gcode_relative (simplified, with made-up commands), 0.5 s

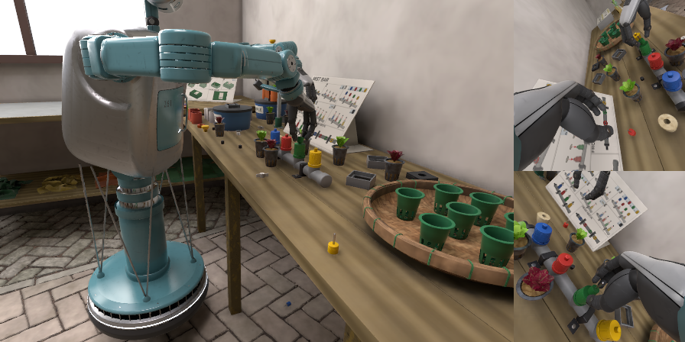R 585 -74 870, 0 0 -100, 69 73 0, 24, tips 15 27 124, 24 66 125, 6 66 126. L 584 221 919, 0 0 -100, -80 61 0, 32, tips 15 -24 124, 23 -70 125, 7 -70 125. Base. Camera 585 -961 1078, -14 93 -34, 99 15 1

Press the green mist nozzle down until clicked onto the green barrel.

T1 G91 G1 X-0.2 Y0.1 Z-1.1 A0.0 B0.0 C0.0 S14.0
T1 M100 (thumb) -0.2 4.6 0.1
T1 M100 (index) 0.0 -5.6 0.0
T1 M100 (middle) 0.0 -5.8 -0.1
T2 G91 G1 X0.0 Y0.0 Z0.0 A0.0 B0.0 C0.0 S31.3
